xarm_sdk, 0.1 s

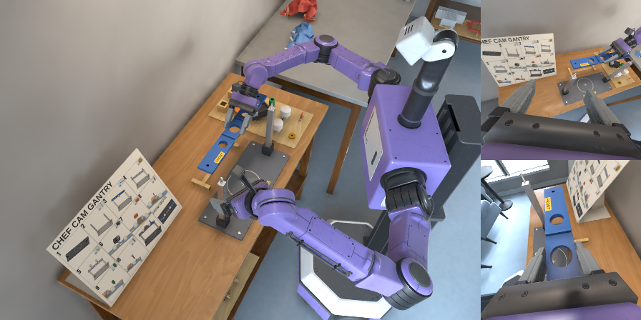R 583 -98 211, 29 70 -65, 92 -38 0, 55. L 550 314 407, 51 -57 -64, -75 -67 0, 94. Camera 488 899 1269, 5 -63 -78, -100 -9 1
right.set_servo_cartesian([583.2, -97.9, 210.6, -179.9, -49.7, 67.4])
right.set_gripper_position(501)
left.set_servo_cartesian([549.7, 314.4, 407.0, 180.0, -49.9, -48.2])
left.set_gripper_position(850)

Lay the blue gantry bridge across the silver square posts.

right.set_servo_cartesian([582.8, -67.9, 264.4, -179.8, -49.9, 67.6])
right.set_gripper_position(410)
left.set_servo_cartesian([549.6, 314.8, 406.9, 180.0, -49.9, -48.1])
